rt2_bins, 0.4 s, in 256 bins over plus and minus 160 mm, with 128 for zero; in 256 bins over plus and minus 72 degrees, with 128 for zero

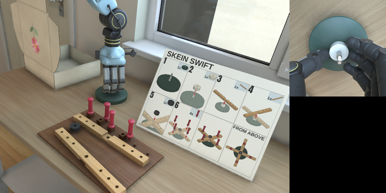R 730 234 55, 0 -2 -100, -25 -97 2, 39, tips 0 -30 176, 30 25 177, 0 32 179, -30 24 177. Camera 295 -597 560, 52 69 -50, 83 -54 11

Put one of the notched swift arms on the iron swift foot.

0 117 99 172 128 128 114 169 128 125 128 128 134 129 128 130 127 128 135 129
